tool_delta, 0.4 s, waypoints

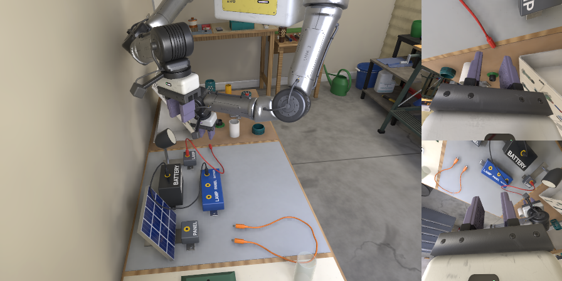R -92 333 608, 0 100 0, -75 0 66, 32. L -51 610 932, 10 97 21, -90 0 43, 32. Base. Camera 697, -3 57 82, 100 6 0

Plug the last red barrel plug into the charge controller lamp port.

R500500500 L498492530487498449500 B500500500
